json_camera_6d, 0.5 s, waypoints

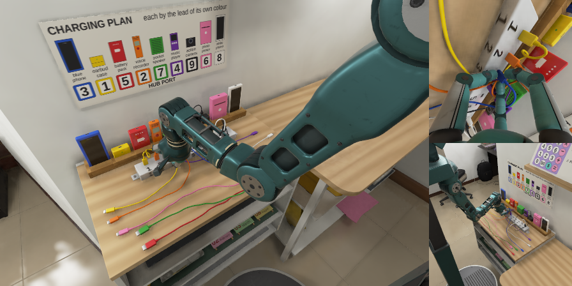R -158 31 774, -38 17 91, -40 -91 1, 16, tips 0 -15 151, 15 8 151, -15 9 152. Base. Camera 592, 1 -74 -67
{"arm": {"position": [-0.158, 0.031, 0.774], "rotation": [-0.831, 0.364, -0.421, -0.404, -0.915, 0.006], "gripper": 0.016, "thumb": [0.000, -0.015, 0.151], "index": [0.015, 0.008, 0.151], "middle": [-0.015, 0.009, 0.152]}, "base": [0.000, 0.000, 0.000]}

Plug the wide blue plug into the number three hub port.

{"arm": {"position": [-0.158, 0.031, 0.774], "rotation": [-0.831, 0.364, -0.421, -0.404, -0.915, 0.007], "gripper": 0.026, "thumb": [0.000, -0.025, 0.154], "index": [0.016, 0.010, 0.152], "middle": [-0.017, 0.010, 0.153]}, "base": [0.000, 0.000, 0.000]}
